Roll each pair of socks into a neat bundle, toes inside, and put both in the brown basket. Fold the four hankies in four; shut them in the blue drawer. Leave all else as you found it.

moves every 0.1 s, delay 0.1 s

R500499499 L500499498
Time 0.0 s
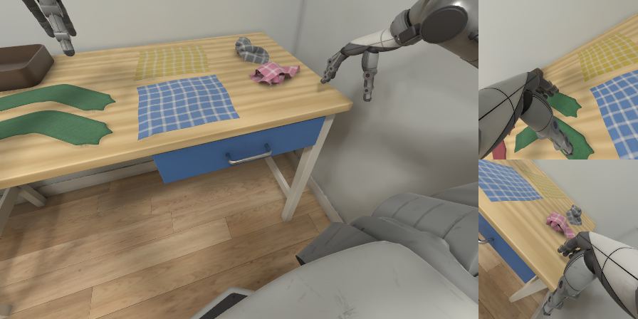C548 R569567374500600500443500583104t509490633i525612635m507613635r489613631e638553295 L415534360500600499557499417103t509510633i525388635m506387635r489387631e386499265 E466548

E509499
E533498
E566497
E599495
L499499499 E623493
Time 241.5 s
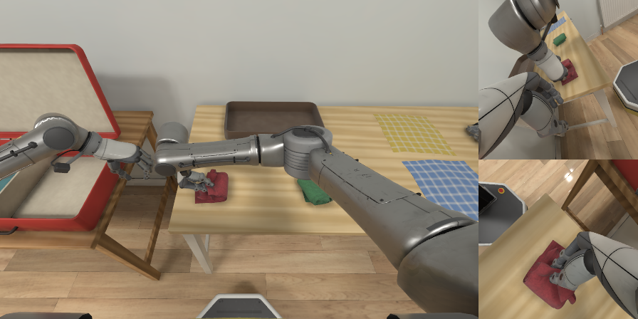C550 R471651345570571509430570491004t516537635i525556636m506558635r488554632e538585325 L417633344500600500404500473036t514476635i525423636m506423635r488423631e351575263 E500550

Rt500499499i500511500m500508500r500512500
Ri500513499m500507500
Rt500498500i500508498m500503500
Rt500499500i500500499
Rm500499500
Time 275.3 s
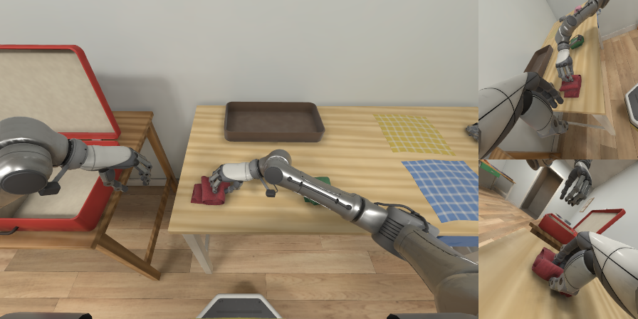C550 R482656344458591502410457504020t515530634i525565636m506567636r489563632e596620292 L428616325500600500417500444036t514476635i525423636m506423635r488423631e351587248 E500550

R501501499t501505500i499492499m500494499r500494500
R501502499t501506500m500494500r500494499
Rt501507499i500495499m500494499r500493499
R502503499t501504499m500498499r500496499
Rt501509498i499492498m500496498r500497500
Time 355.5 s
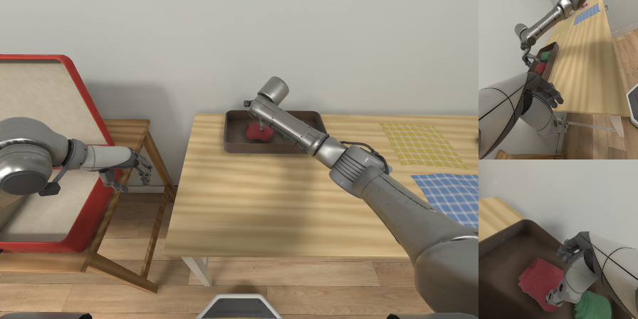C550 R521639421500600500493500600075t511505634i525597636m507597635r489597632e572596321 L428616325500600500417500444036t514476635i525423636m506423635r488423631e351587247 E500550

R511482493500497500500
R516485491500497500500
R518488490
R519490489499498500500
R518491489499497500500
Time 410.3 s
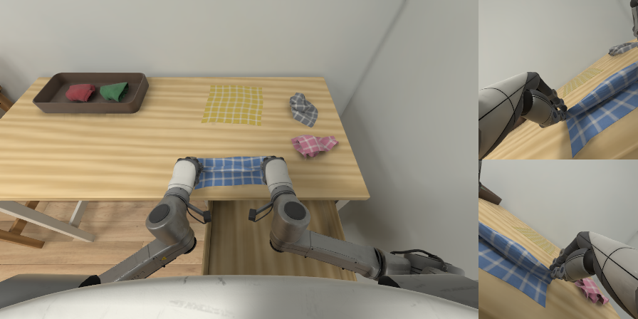C556 R521645337495582557494443582000t517544636i526556636m506555636r489552631e605631255 L465646336504582558494558419000t517457634i526444636m506447636r488449631e394634231 E500556

R500506491t502520493 L499505491t501485494e499499491
R501506491t502520493 L500506491t501485495e500499491
R501506492t502520493 L500506492t501485495e500499492
R500505494t502520493 L500505494t501485495e500499495
R500503496t502520493 L499503496t501485495e499499497
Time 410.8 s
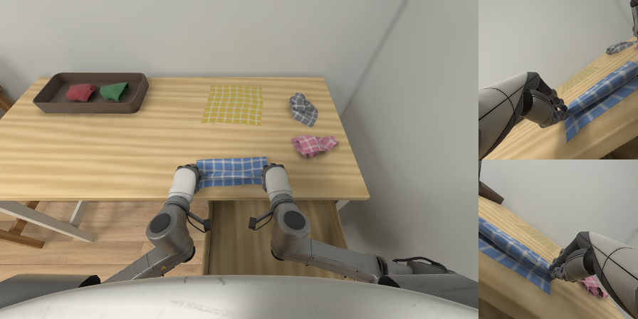C555 R521649333495582557494443582000t517544636i526556636m506555636r489552631e606632252 L465649332504582558494558419000t517457634i526444636m506447636r488449631e394634227 E500556

Rt502520493 Lt501485495e499500499
Rt502520493 Lt501485494
Rt502520493 Lt501485494
Rt502520493 Lt501485494
R500500499t502520493 L500500499t501485495
R500501498t502520493 L500501498t501485495
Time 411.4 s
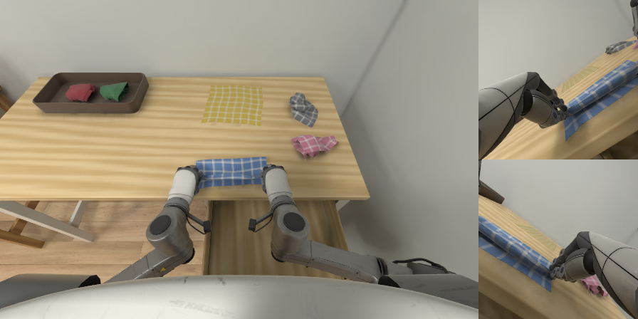C556 R521649333495582557494443582000t517544636i526556636m506555636r489552631e606632252 L465649331504582558494558418000t517457634i526444636m506447635r488449631e394634226 E500556

R500502498t502520493 L500503497t501485495
R500504497501501499500t502520493e500499501 L501504496t501485495
R499505497t502520493e499500500 L501504496t501485495
R499504497t502520493 L501504496t501485494
R499504497t502520493 L501504496t501485494
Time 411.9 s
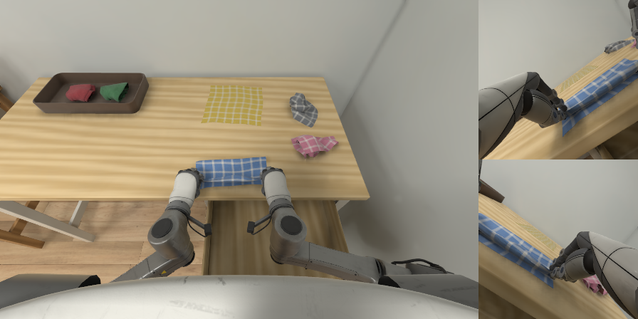C556 R520652332497582558494442582000t517544636i526556636m506555636r489552631e605632251 L465652330504582557494558418000t517457634i526444636m506447636r488449631e395634224 E500556

R500503498t502520493 L501503497500499500500t501485494
R500502499t502520493 L500502498t501485495
Rt502520493 Lt501485495
Rt502520493 Lt501485495
Rt502520493 Lt501485495
Rt502520493 Lt501485495
Rt502518494i497491497m500494497r500501500 Lt501487495i497511496m500503498r500499500
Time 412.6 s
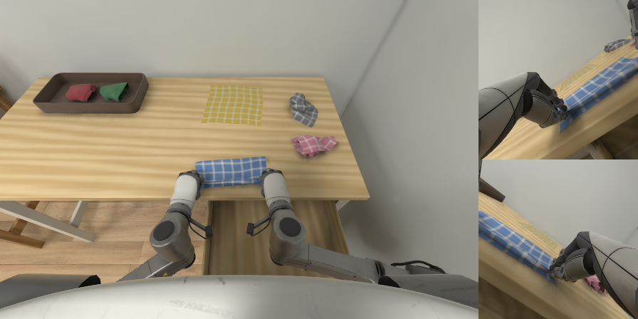C556 R520653331497582557494442582000t517544636i526556636m506555636r489552631e605632250 L465653329503582557495558418000t517457634i526444636m506447636r488449631e395634223 E500556

Rt500507497i499499499m500501499r499507501 Lt500495497i498503498m500496499r500493500
Rt499494498i499509499m500511499r500512501 Lt499506500i499492500m500488500r500486500
Rt498489499i499508499m500514500r500516501 Lt498510500i500489499m500486500
Rt498487498i500513498m500513499r500511499 Lt498512501i499486500m500488501r500490500
Rt499492500i501509500m500506500r500506499 Lt499507500i500492500m500495500r500494500
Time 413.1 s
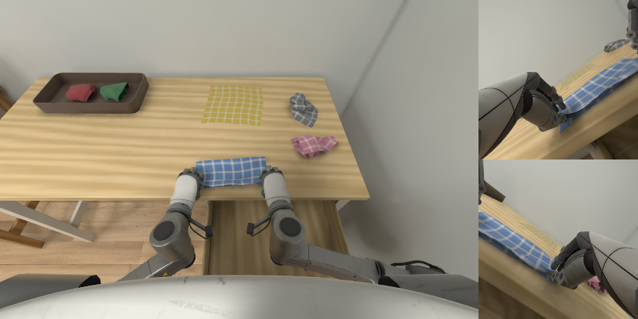C556 R520653331497582557494442582014t516535634i524564635m507567636r489567632e605632250 L465653329503582557495558418015t516465634i525434635m506433635r488435631e395634223 E500556

Rm500501500
Ri500501500
Ri500499500 Li500501500
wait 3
R500499498499500500500 L500499498499500500500
R500499497497500500500 L500499497497500500500
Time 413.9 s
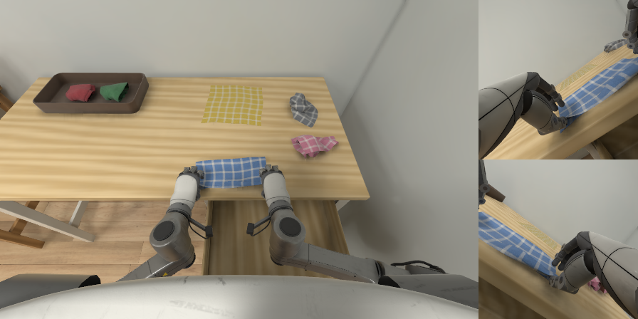C556 R520653331497582557494443582020t516532634i525568635m507569636r489569631e605632250 L465653329503582557495557418020t516468634i525432636m506432635r488431631e395634223 E500556

R500500496494500500500 L501499497494501500500
R500500495492500500500 L501500496491501500500
R499499494491499500500 L500500494490500501500
R500499494491500499500 L500500493491500501500e498501510
R500500494491500499500 L501500493491500501500t500499500e498501510
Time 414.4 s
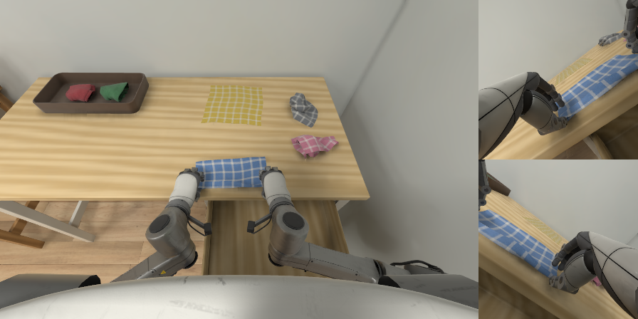C556 R520653328497590544494455589020t516532634i525568635m507569636r489569631e604633251 L465653326503590544494544410020t516468634i525432636m506432635r488431631e395634227 E500556

R500500493491500499500 L500499494492500501500
R500499493492500500500 L500499494492500500500
R500500493492500500500 L500500493492500500500
R500500493492500499500e497501507 L500500493492500501500
R500500493492500499500e496501508 L500501493492500501500
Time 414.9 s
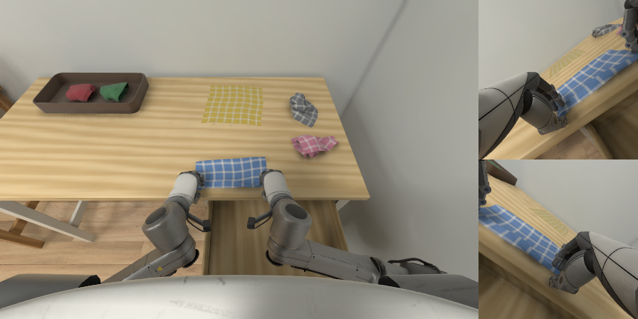C555 R520654325498595530493470595020t516532634i525568635m507569636r489569631e603633253 L465654322503596530493530405019t516467634i525432636m506432635r488431631e395634231 E500556

R500500494493500499500e496501505 L501500494493500501500
R500500495494500499500e497500503 L501499495494500501500
Re498500503 L500499496496500500500
R500499498499500500500
hold
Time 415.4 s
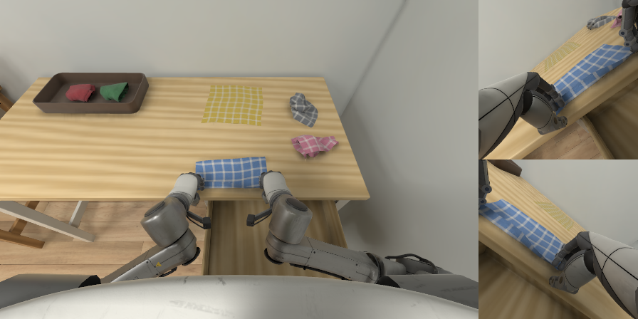C556 R520654322498598521493479597020t516532634i525568635m507569636r489569631e601634254 L465654320502598521493521402019t516467634i525432636m506432635r488431631e396635233 E500556

hold
hold
hold
hold
Le495497507
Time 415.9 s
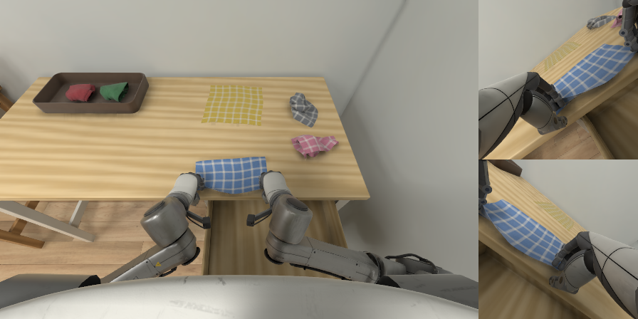C556 R520654322498598521493479597020t516532634i525568635m507569636r489569631e601634254 L465654320502598521493521402019t516467634i525432636m506432635r488431631e396635233 E500556

L501499499e481489524
Le469481540
Le468476546
Le471473548
L501499499e476471548
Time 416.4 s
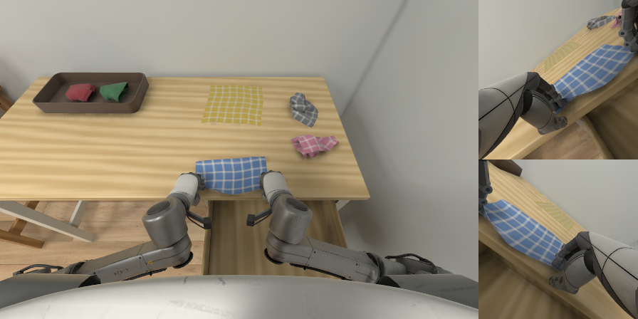C556 R520654322498598521493479597020t516532634i525568635m507569636r489569631e602634254 L466654320502598521493521403019t516467634i525432636m506432635r488431631e382625252 E500556

Le481470548
Le485469548
Le489468548
Le494468546
Le498468545
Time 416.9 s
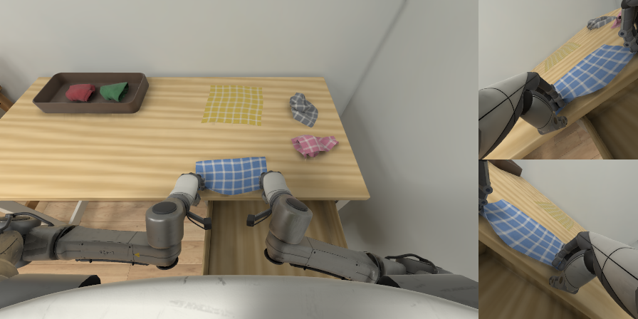C556 R520654322498598521493479597020t516532634i525568635m507569636r489569631e602634254 L465655320502598521493521403019t516467634i525432636m506432635r488431631e375609277 E500556

Le502467544
L501499499e505467544
Le509467543
L502499499e513467542
Le516467540
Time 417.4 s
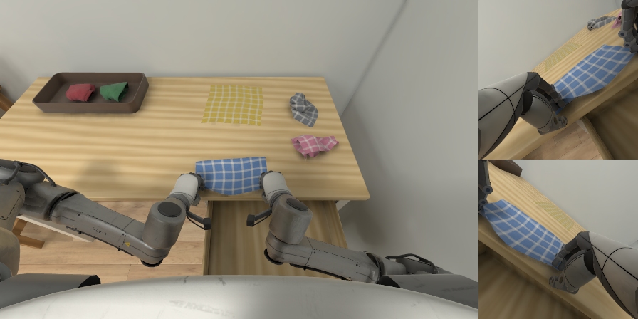C556 R520654322498598521493479597020t516532634i525568635m507569636r489569631e602634254 L465654320502598521493521403019t516467634i525432636m506432635r488431631e379592300 E500556

R502496500500499500500 L499495500499502500500e511471527
R505491500500497500500 L497490500499503500500e499478512
R508484500500495500500 L494484500499505500500e489477502
R511479501500493500500 L491480500500507501500e483472499
R512477502500492500500 L490477501500508500500
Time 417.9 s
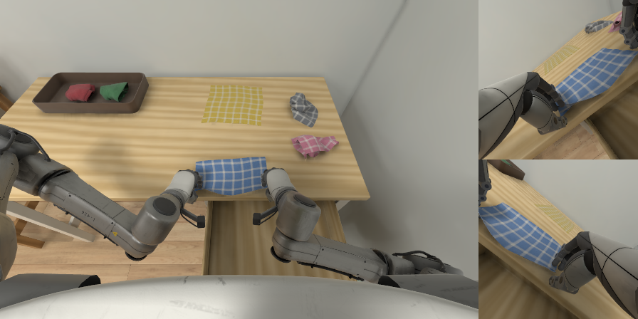C556 R523648323497598521486479597020t516532634i525568635m507569636r489569631e607630257 L463648320503598521486521403019t516467634i525432636m506432635r488431631e377577307 E500556

R513477502500492500500 L490477501500509500500
R511480502500493500500 L496481499500508499500e501452516
R508485501500495500500 L497486498500506499500e533430545
R506491502500497500500 L494490502500503501500e537436541
L495495503e520466519
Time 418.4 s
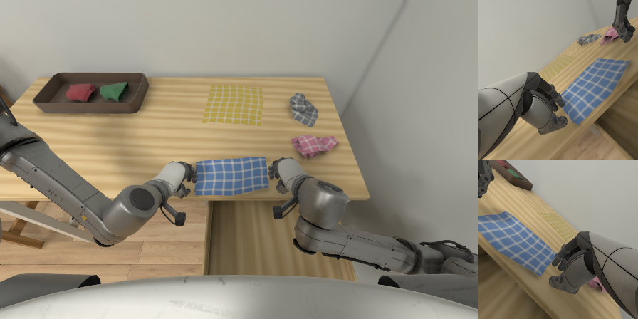C556 R528639324495598520475479595020t516532634i525568635m507569636r489569631e616623261 L459639321506598521475522406019t516467634i525432636m506432635r488431631e381550317 E500556

R500498498 L498498500
R498499497500500500500
hold
R500499501500498500500t499497500i500504500m500504500r500504500 L497498501500502501500e494496495
R501498504499495500500t499493500i500507500m500507500r500507500 L493495505500505501500e479491484
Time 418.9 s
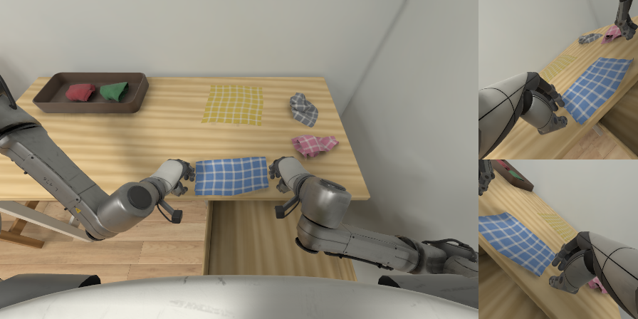C556 R528639324495598520474479594021t515532634i525569635m507569636r489570631e617622261 L458639321505598520474521406019t516467634i525432636m506432635r488431631e382548317 E500556

R501498506499491499500t499491500i500509500m500509500r500509500 L488492509500508500500e468483473
R500497507498488499500r500507500 L483490512500512500500e463474465
R499497509498486499500 L480488513500514500500e463472459
R499497510498486499500 L480488513500515499500e466474457
R499498509498485499500m500501500 L481489512500515499500e471481458
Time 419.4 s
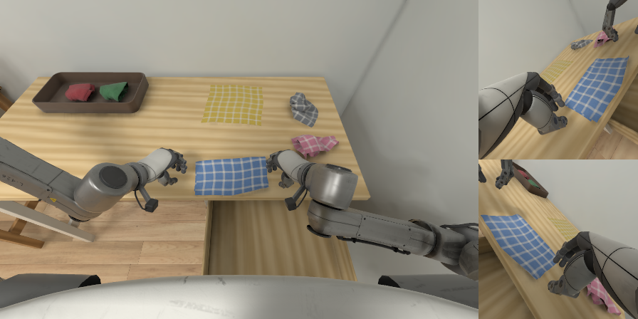C556 R528638329493599515453483587039t514523634i525578635m507578636r489579631e625612269 L449634328509598518454520414019t516467634i525432636m506432635r488431631e364536299 E500556

R498498509498485499500 L482491512500515500500e475488461
R498498509498485499500 L482492511500515500500e479493464
R498499508498486498500 L483493510500515500500e482500467
R498499507498486499500 L484494509500515500500
R497499507498485499500 L486495507500515500500
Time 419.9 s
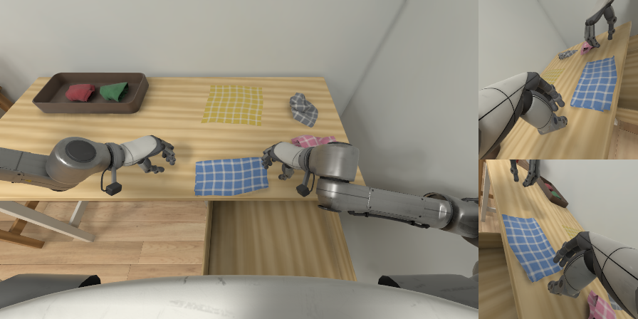C556 R526638333493599509430488571040t514523634i525578635m507579636r489579631e630598279 L440630334514598515431520430019t516467634i525432636m506432635r488431631e354533280 E500556

R498499508498485499500 L487497506500514500500
R497499507498486499500 L487498505500514500500
R497499506498486499500 L487499504500513500500
R496499506499486498500 L488499503500512499500
R496501506499486498500 L491499503501512498500
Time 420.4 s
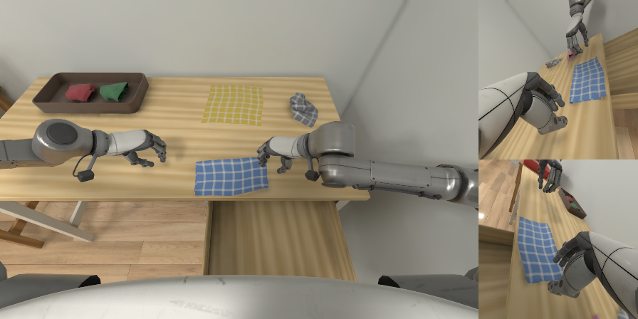C556 R525638337494600504413493549040t514523634i525578635m507579636r489579631e631586290 L433630336517598510416520450019t516467634i525432636m506432635r488431631e348546267 E500556

R495502506499485498500 L492500502501512498500
R493503505500485499500 L492501502501511499500
R492504505500485499500 L492502503501511499500
R491505504499485498500 L492503502500512499500
R491505504499486498500 L493504501500512499500
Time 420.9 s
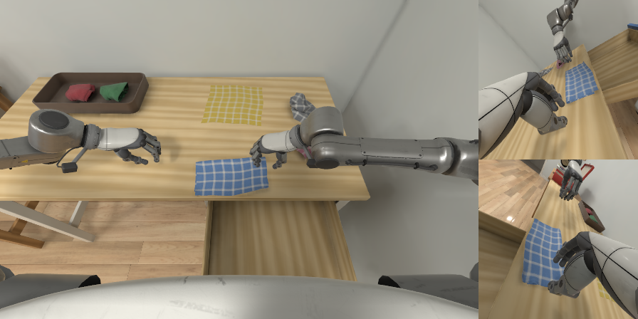C556 R520641340497600502403497522040t514523634i525578635m507579636r489579631e626577301 L428631338522597507407523471019t516467634i525432636m506432635r488431631e348553266 E500556

R490505504499486498500 L494505501500512499500
R490506504500486498500 L494506501501511499500
R491505503500487499500 L496506500501510499500
R493503501499490499500 L498504499500508500500
R496502500499494499500 L500502499500505500500
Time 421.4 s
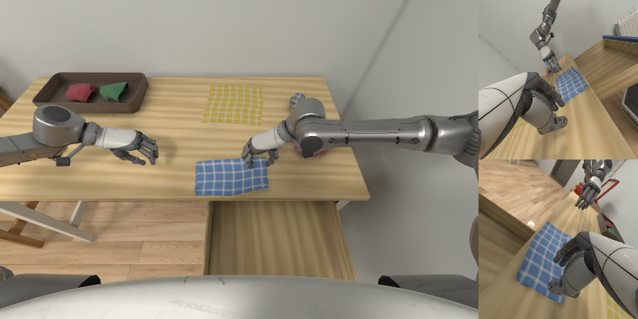C556 R515644342500600500400500498040t514523634i525578635m507579636r489579631e619572311 L426634338525597503404526490019t516467634i525432636m506432635r488431631e349558269 E500556

L500500499
hold
hold
hold
hold
hold
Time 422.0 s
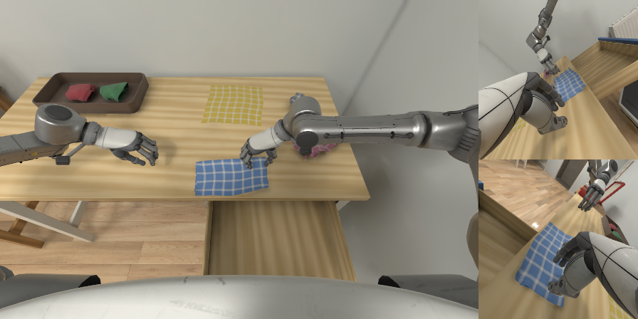C556 R515644342500600500400500496040t514523634i525578635m507579636r489579631e618572311 L425634338526597503404526491019t516467634i525432636m506432635r488431631e349558270 E500556

R501500499 L502499500
R502500499
hold
hold
R501500499
R501503499
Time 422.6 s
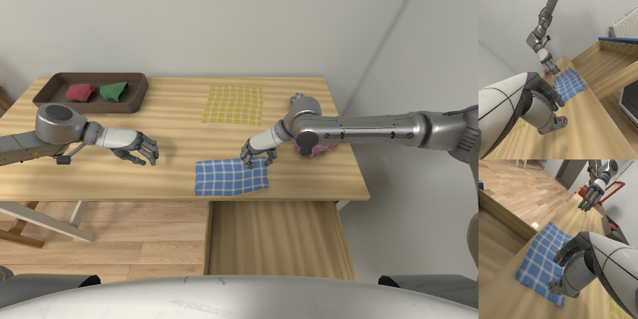C556 R515645343500600500400500496040t514523634i525578635m507579636r489579631e618572311 L426634338526597503404526491019t516467634i525432636m506432635r488431631e349558270 E500556

R501506499
R501510500501500500500
R501513500e497505501
R502514500
R502513500
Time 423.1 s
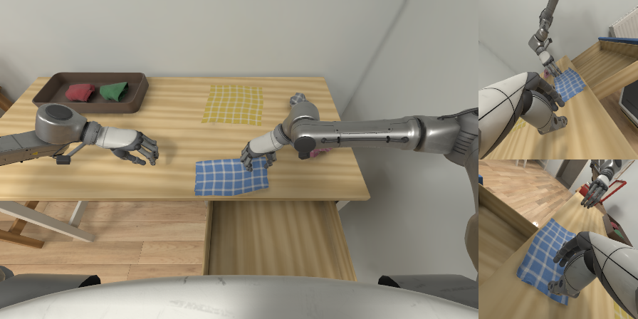C556 R515650343500600500400500496040t514523634i525578635m507579636r489579631e617575311 L425634338526597503404526491019t516467634i525432636m506432635r488431631e349558270 E500556

R501511500
R501508500
hold
hold
hold
